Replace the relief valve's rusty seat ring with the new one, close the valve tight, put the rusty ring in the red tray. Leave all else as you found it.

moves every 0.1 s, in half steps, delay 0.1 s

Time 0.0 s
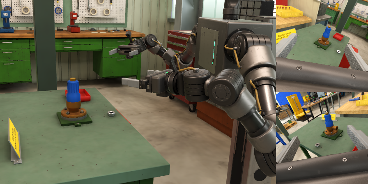C515 R479565658457507410410505543110e565589722 L502557493425507566565494576110e598595442

hold
B502500495
B507500481
R499500502 B513500462
R497502503 L495502503 B519499446
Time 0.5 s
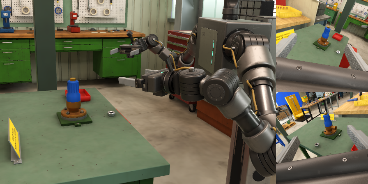C515 R481564664453507412412505548110e569589724 L495557498428507569569494572110e588595442

B522499438
R500502503 L496500505 B523499435
R502500501 B521499441
L503498500 B518499451
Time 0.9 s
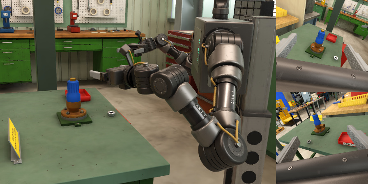C515 R489565688436507423423505564110e586589728 L469557522443507582582494557110e554595448

B512499467
L503500497 B505500485
R501498496 L505498494
L505498494
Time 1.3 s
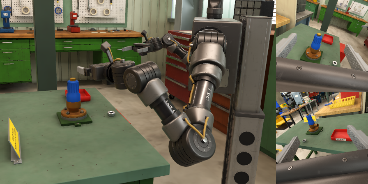C515 R491565693433507426426505567110e592589729 L465557528447507585584494553110e542595451

hold
hold
hold
hold
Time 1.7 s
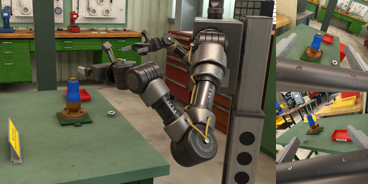C515 R491565692433507426426505567110e592589729 L465557528447507584584494553110e543595451

hold
hold
hold
hold
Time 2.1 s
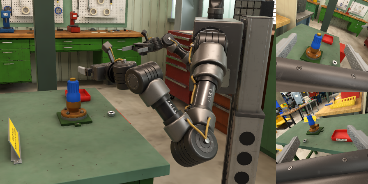C515 R491565692433507426426505567110e592589729 L465557527447507584584494554110e543595451

L500500503
L498502506500502500500
L496502512503504500500
L492504519503508500500
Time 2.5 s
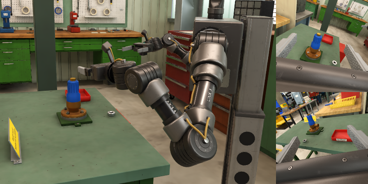C515 R491565692433507426426505567110e592589729 L465557529448506585585494552110e542595451

L493506528503510500500
L491506536503512500500e467512522
L489508545503516500500e459514528
L487508554504518501500e452512533
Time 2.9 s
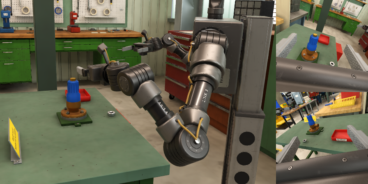C515 R491565692433507426426505567110e592589729 L463558536455504589589492545110e536597455

L488508562504520501500e448510535
L490508572504524501500
L494506583502528501500
L497506593500530503500
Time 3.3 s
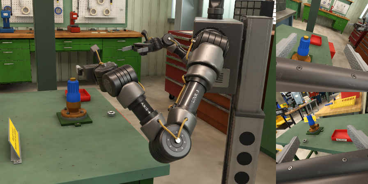C515 R491565692433507426426505567110e592589729 L461560552473502596596492527110e524599463

L502504599498532506500
L508504607497534507500e419482555
L513504611494536508500e417470554
L519506616491538508500e415462560
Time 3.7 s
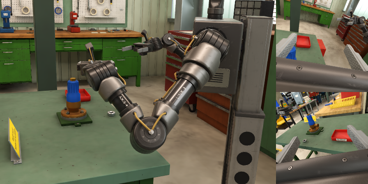C515 R491565692433507426426505567110e592589729 L462561574497504600600498503110e508595474

L526508617488540511500e413454566
L533512615486540514500e413446569
L539518611482540516500e416434568
L540524602478540518500e420424569
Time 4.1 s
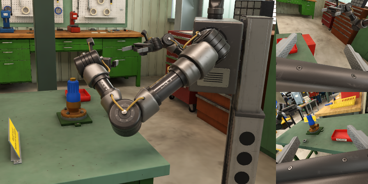C515 R491565692433507426426505567110e592590729 L468563594521513597597505478110e490585488

L539530591474538520500e426414572
L535536577471536523500e433406569
L528544564467532525500e442398569
L518548548466530526500e450390565
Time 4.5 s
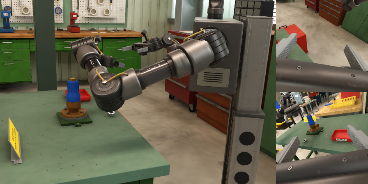C515 R491565692433507426426505567110e592589729 L475572612542540582586513450110e477567502

L506550531465528528500e460386562
L493550512462524528500e468384562
L477548497460520530500e478382559
L460542483461516533500e487382554
